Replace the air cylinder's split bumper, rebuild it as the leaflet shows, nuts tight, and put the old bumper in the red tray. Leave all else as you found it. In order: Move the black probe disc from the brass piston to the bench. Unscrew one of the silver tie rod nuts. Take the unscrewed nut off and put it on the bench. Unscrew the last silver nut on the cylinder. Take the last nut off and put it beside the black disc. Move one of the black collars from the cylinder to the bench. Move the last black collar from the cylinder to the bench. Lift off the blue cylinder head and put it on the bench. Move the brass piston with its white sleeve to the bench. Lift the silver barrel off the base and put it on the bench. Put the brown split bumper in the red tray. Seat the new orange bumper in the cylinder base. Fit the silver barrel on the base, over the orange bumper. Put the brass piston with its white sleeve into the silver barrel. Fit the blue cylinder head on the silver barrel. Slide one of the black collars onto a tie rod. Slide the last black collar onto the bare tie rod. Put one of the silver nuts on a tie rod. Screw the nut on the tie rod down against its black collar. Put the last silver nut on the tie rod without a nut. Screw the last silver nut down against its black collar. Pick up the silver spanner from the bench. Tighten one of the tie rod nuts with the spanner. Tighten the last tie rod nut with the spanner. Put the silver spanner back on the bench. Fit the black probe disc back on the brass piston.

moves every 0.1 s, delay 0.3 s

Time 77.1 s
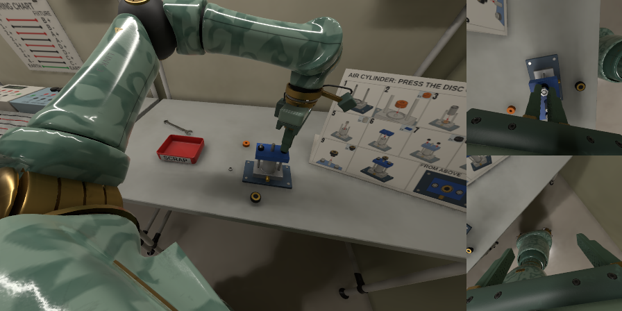C544 R599537254499600499574500433110e610501187 L535571329499600500463500407012e464506336 E542544

L500499499500441500500e500500500
L500499499500441500500e501502501
L500499499500442500500e500500500
L500499499500442500500e500498499
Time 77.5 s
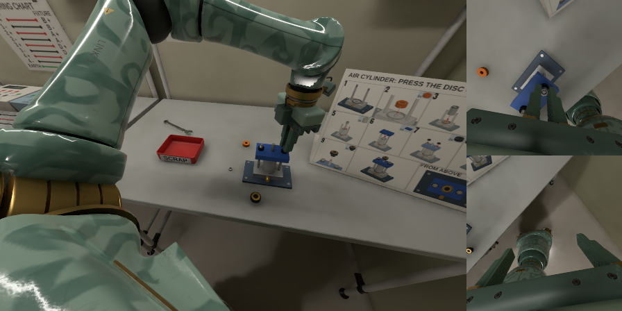C544 R599537254499600499574500433110e610501187 L535571329499600500548501412012e464501333 E542544

L500499499500441500500e500500500
L500499498500445500500e500502501
L500499498500465500500
hold
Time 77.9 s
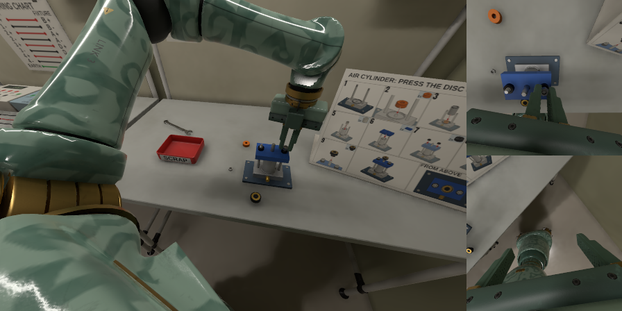C544 R599537254499600499574500433110e610501187 L535571329499600500598501480012e465501333 E542544

hold
hold
L500499499500500500500
hold
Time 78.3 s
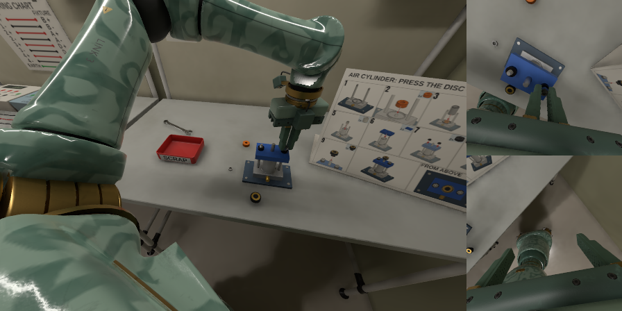C544 R599537254499600499574500433110e610501186 L535570329499600500599501512012e464500333 E542544

hold
hold
L500499499500500500500
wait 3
L500499499500500500510
L500499499500500500508
hold
L499500500
hold
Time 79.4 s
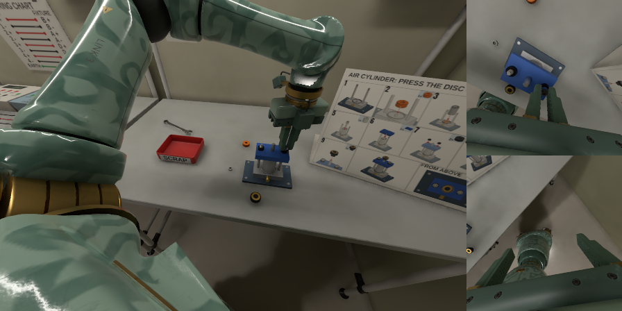C544 R599537254499600499574500433110e610501187 L535570329499600500599501512020e464500333 E542544

L500500500500516500500
L500499499500540500500
L500499499500555500500
L500499499500559500500
L500500500500559500500
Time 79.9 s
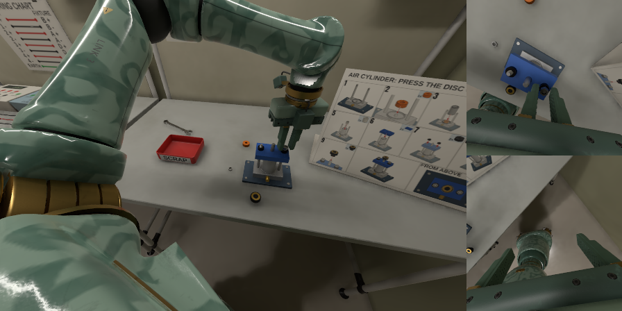C544 R599537254499600499574500433110e610501187 L535570329499600500600501495020e464503335 E542544

L499500500500559500500
L499500500499558500500
L499500500500558500500
L500500499500558500500
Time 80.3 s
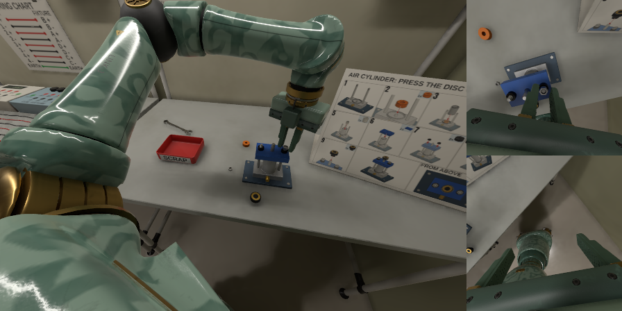C544 R599537254499600499574500433110e610501187 L535570329499600501561501421020e464512339 E542544

L500500499500559500500
L499500500500559501500
L499500500500559500500
L500500500500559500500
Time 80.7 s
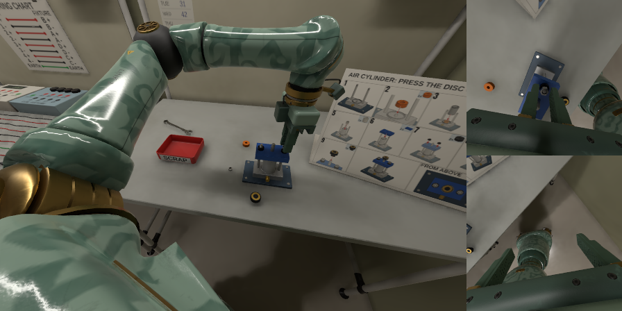C544 R599537254499600499574500433110e610501187 L535570329499600500479500402020e464521342 E542544

L499500500500559500500
L499500499500558500500
L499500499500558500500
L500500499500559500500
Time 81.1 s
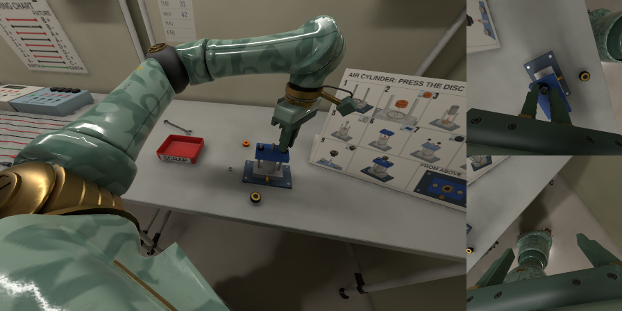C544 R599537254499600499574500433110e610501187 L535570329499600500411499454020e466529343 E542544

L500500500500559500500
L500500500500559500500e503507500
L499500500500559500500e501501500
L499499499500559500500e500499500
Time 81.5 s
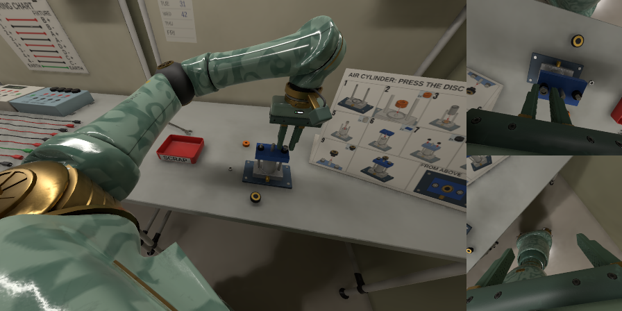C544 R599537254499600499574500433110e610501187 L535570329499600500408499538020e468536344 E542544

L499499499499559500500e500500500
L500499500499559500500e500500500
L500500500500558500500e500500500
L500500499500544500500
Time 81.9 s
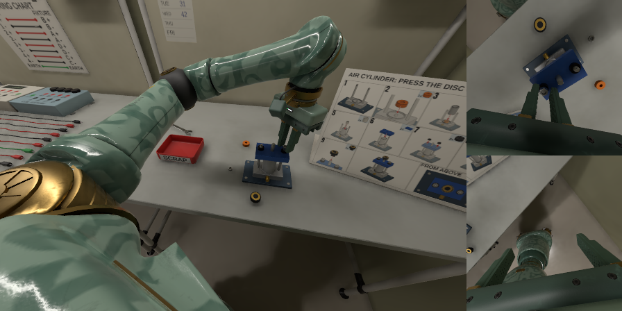C544 R599537254499600499574500433110e610501186 L535570329499600501470499595020e468536344 E542544

L499499499500521500500
hold
hold
L500500500500499500480
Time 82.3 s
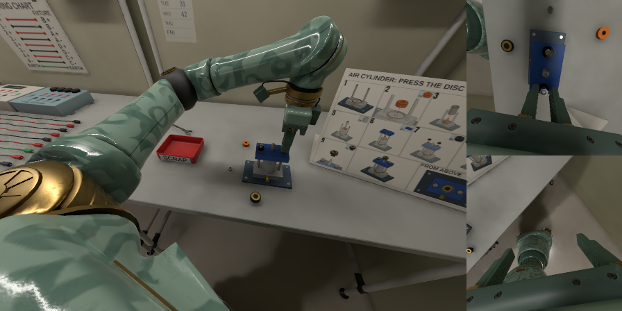C544 R599537254499600499574500433110e610501187 L535570329499600500540500592020e468537344 E542544

hold
hold
hold
hold
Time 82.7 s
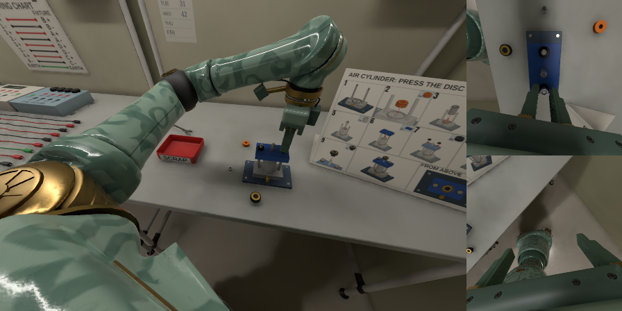C544 R599537254499600499574500433110e610501187 L535570329499600500541500591012e468537344 E542544

L500499500500485500500
L500499500500463500500
L500499500501448500500
L500499500501444500500
L500499500501444500500
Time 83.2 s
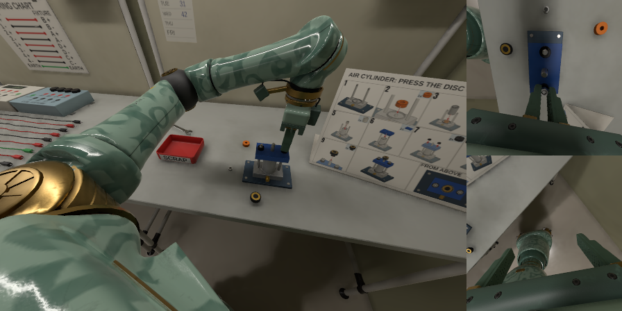C544 R599537254499600499574500433110e610501187 L535570329499600500526500597012e467535344 E542544

L500499500501444500500
L500499500501443500500
L500499500501443500500
L500499500501444500500
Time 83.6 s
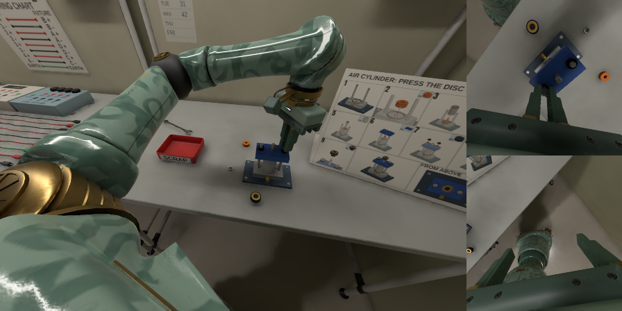C544 R599537254499600499574500433110e610501187 L535570329499600500446499584012e465526343 E542544

L500499500501444501500
L500499500501443501500
L500499500501443500500
L500499500501443500500
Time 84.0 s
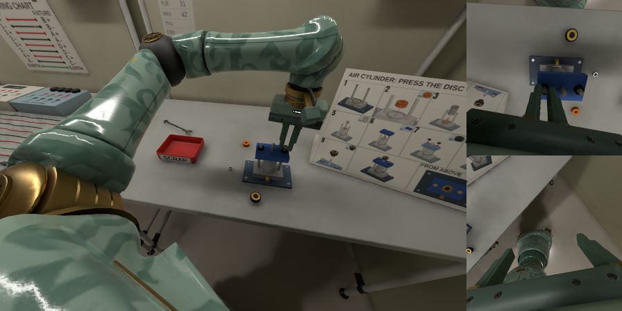C544 R599537254499600499574500433110e610501187 L535570329499600500401499516012e464518341 E542544

L500499500500444501500
L500499500500444500500
L500499500500443500500e501477489
L500499499500443501500
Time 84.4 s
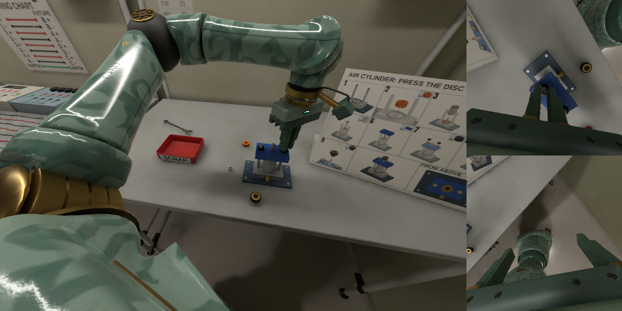C544 R599537254499600499574500433110e610501187 L535570329499600500422499437012e464511338 E542544

L500499499501443501500
L500499499500444501500e501488493
L500499499500443500500e501497498
L500499499500443500500e500500500
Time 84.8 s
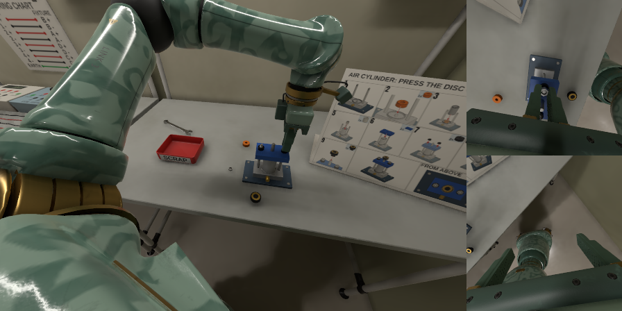C544 R599537254499600499574500433110e610501187 L535570329499600500495500400012e464501334 E542544

L500498499500444500500e499501501
L500498499500444500500e500501501
L500498499501443500500e501502501
L500498498501443500500e500502501
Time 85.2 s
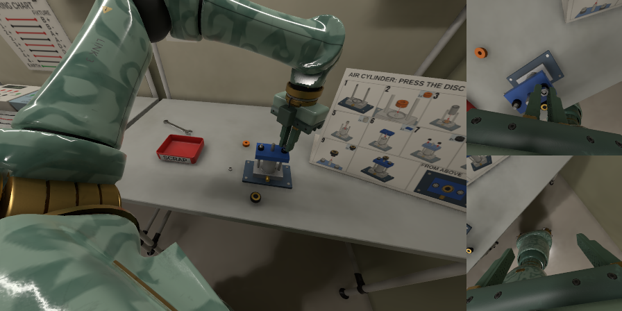C544 R598537254499600499574500433110e610501186 L535570329499600500571501430012e464500333 E542544

L500498498500444500500
L500498499500458500500e501492495
L501497499500480500500
hold
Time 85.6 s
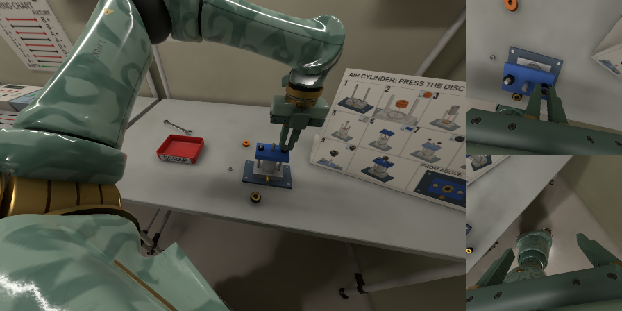C544 R599537254499600499574500433110e610501186 L535570329498600500600501506012e464500332 E542544

L500498499
hold
hold
L500499499
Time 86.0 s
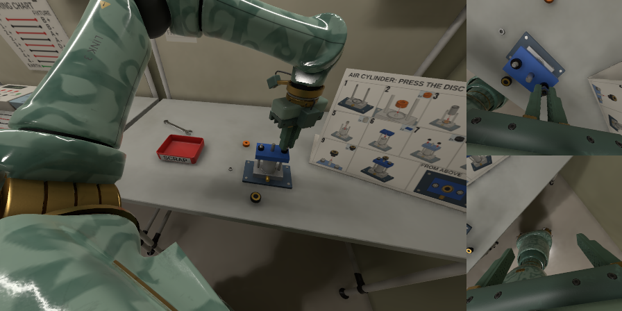C544 R599537254499600499574500433110e610501186 L535570329498600500594502534012e465499332 E542544

L500494498500502499500
L499488496500504500500
L497486489500513500500
L496490481500523500500
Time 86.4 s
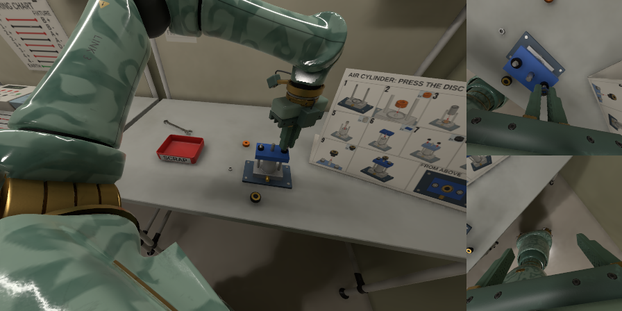C544 R599537254499600499574500433110e610501187 L535569329499600500594501533012e464499332 E542544

L494498475500531500500
L494506472500534500500
L495517475500530500500
L495527479500525501500
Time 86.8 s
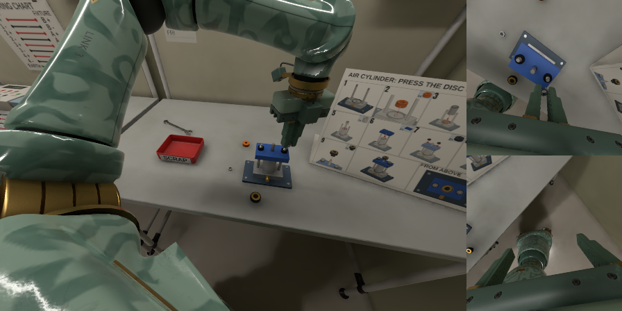C544 R599537254499600499574500433110e610501187 L534565324499600500599501515012e463498331 E542544

L496538481499523501500
L496545481499523500500
L496546482500522499500
L496542483500520499500
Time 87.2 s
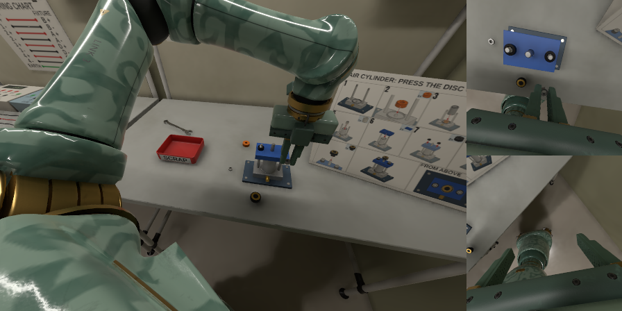C544 R599537254499600499574500433110e610501187 L532573313498600501594502467012e466505335 E542544

L497531487500515500500
L498519492500509500500
L499508496500504500500
hold
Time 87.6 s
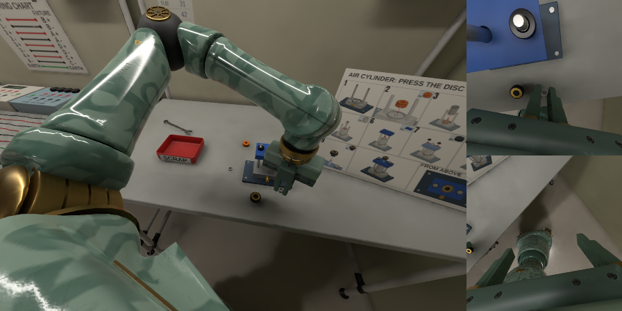C544 R599537254499600499574500433110e610501187 L530592305499600500580501440012e471516339 E542544

hold
hold
L500504500
L500509500
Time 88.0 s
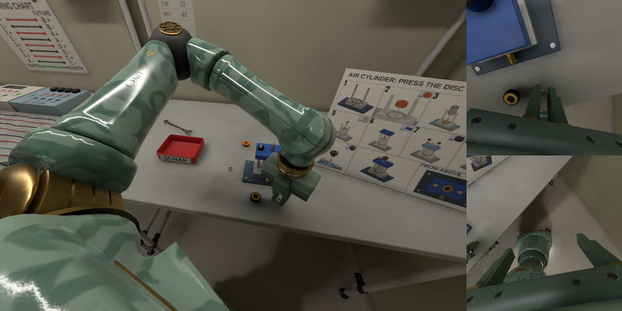C544 R599537254499600499574500433110e610501187 L530595304499600500576501435012e471517339 E542544

L500511500
L500509500
L499505500
hold
hold
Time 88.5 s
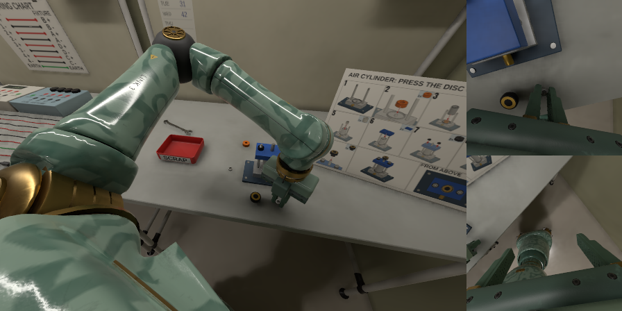C544 R599537254499600499574500433110e610501187 L530599304498600500576501435012e472520340 E542544

hold
L500500500500500500518
hold
hold
hold
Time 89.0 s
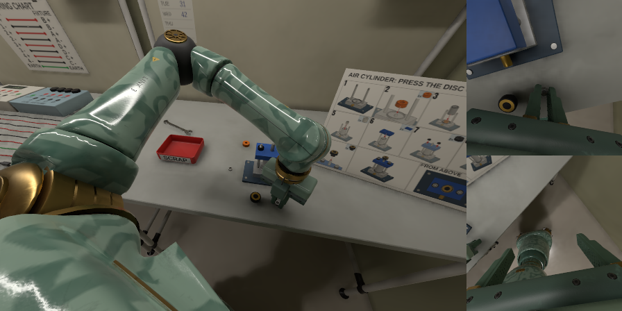C544 R599537254499600499574500433110e610501187 L530600304499600500576501435012e472520340 E542544

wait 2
L499496500
L499490500500501500500
L498479503500505500500
L496467508500510500500
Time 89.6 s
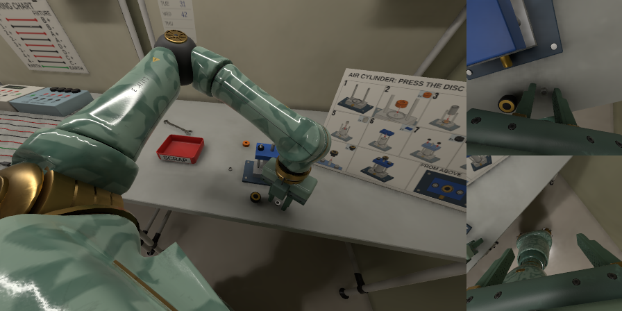C544 R599537254499600499574500433110e610501187 L530599304499600500576501435030e472520340 E542544

L494457513499515500500
L492451518500521500500
L491451521500523500500
L491454520500522500500
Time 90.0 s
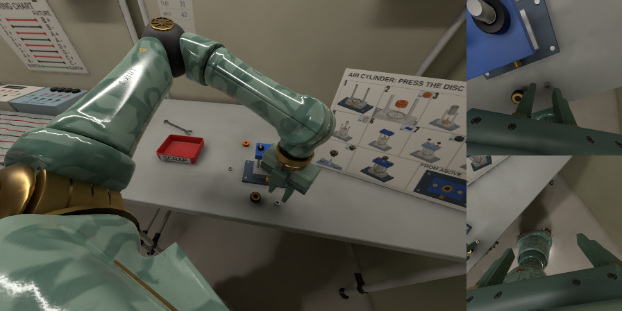C544 R599537254499600499574500433110e610501187 L529587308499600500567501426030e466514339 E542544

L491461521500524501500
L489470525500528501500
L488483528500531501500
L487495530500533500500
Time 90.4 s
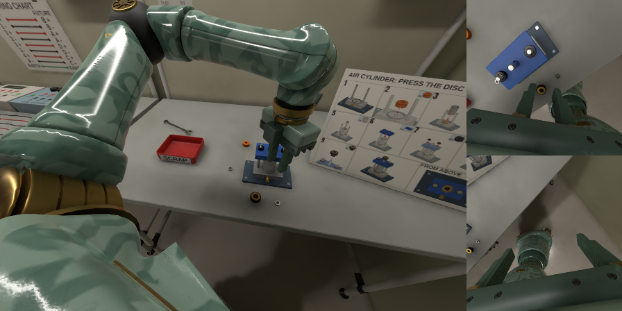C544 R599537254499600499574500433110e610501187 L525568317499600500538500408030e456509339 E542544

L489507527500530500500
L492519520501521501500
L495523512501513501500
L498520505
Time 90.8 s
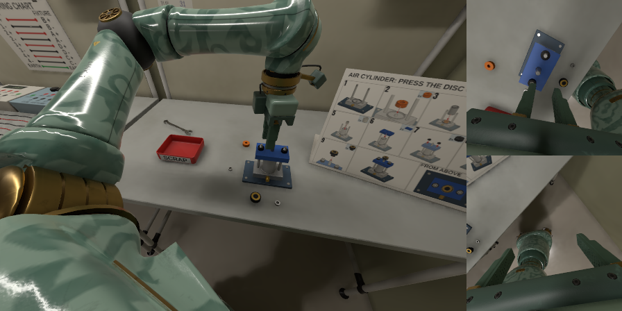C544 R599537254499600499574500433110e610501186 L521564328499600499493499400030e449515341 E542544

L499513501
L499506499
hold
hold
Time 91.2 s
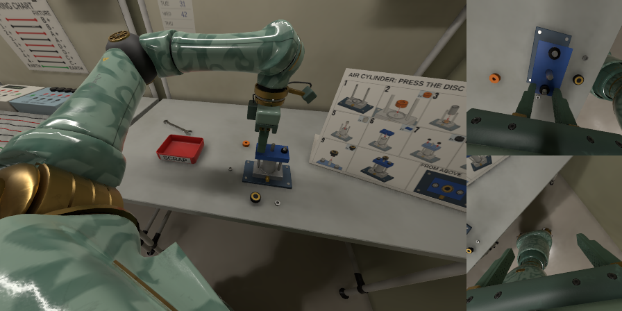C544 R599537254499600499574500433110e610501186 L519572332498600500482500402030e448521343 E542544

hold
L500499500500500500470
hold
hold
hold
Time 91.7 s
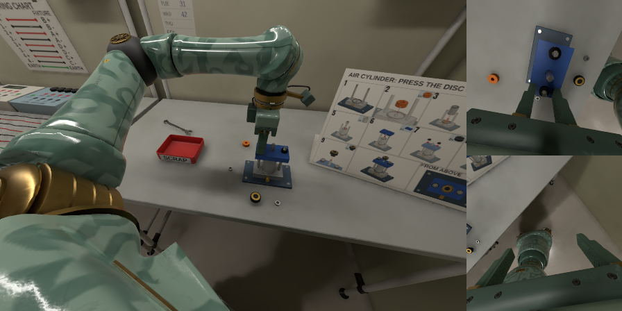C544 R599537254499600499574500433110e610501187 L519573332498600500482500402027e448522343 E542544

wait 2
L500492499
L499484499
L498474499
L496469498
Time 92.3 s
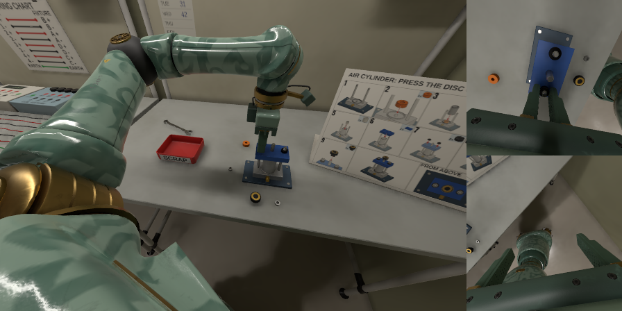C544 R599537254499600499574500433110e610501186 L519572332498600500482500402017e448521343 E542544

L489481495
L481501493
L476522492
L475536492
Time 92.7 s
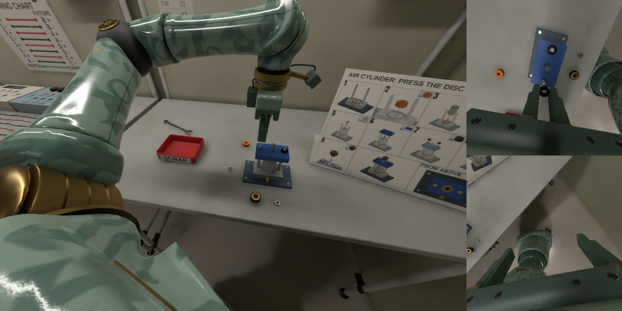C544 R599537254499600499574500433110e610501187 L517562331499600500482500402017e446516341 E542544

L474544491
L472548490
L472547490
L475542491
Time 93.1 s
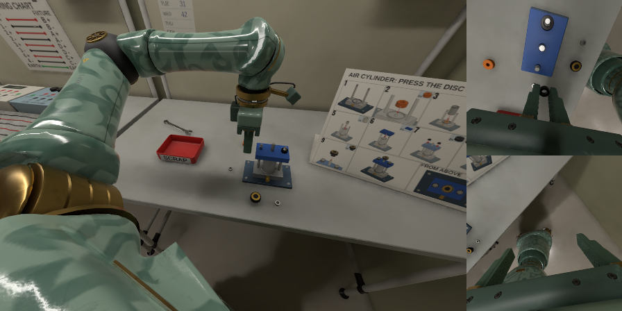C544 R599537254499600499574500433110e610501186 L507576327499600500482500402017e436524342 E542544

L482530493
L488518496
L494508498
hold
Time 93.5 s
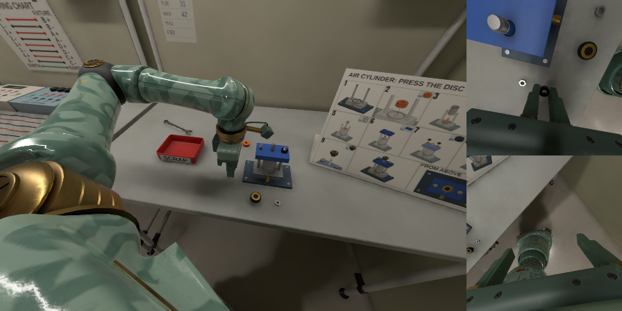C544 R599537254499600499574500433110e610501186 L497593324499600500482500402017e427534341 E542544

hold
L500502500501500505500
L500505500502500511500
L500506500503500514500
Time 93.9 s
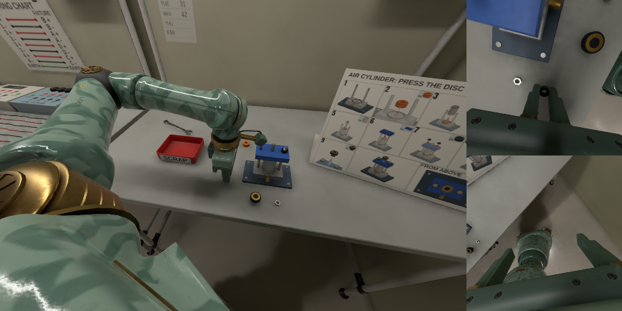C544 R599537254499600499574500433110e610501187 L495595323499600500482500402017e425535340 E542544

L500506499503500515500
L500507499502500511500
L500508499501500507500
L499505499500500503500
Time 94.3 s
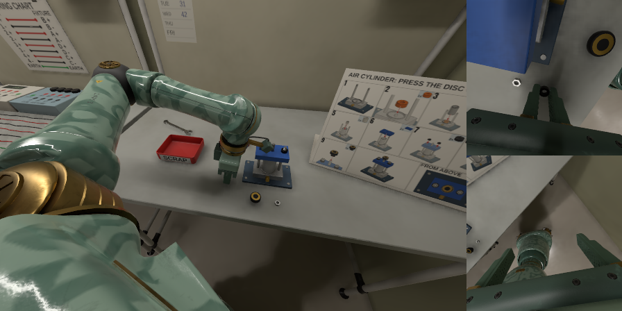C544 R599537254499600499574500433110e610501186 L495598323483599503482500402017e434533343 E542544

L499504499
hold
hold
L499501499
